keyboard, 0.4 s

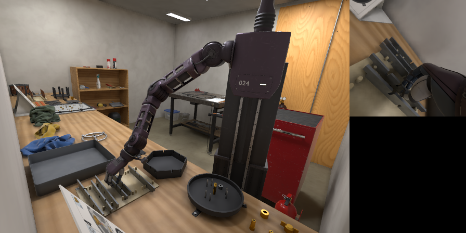R -232 486 613, -15 98 10, -72 -4 -70, 8, tips 13 28 105, 20 49 105, 5 50 105, -9 33 55, -18 32 50. Base. Camera 521, 2 27 96, 100 -6 0

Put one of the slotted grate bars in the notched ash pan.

> x8 thumb 0 6 0 index 0 -4 0 middle 0 -5 0
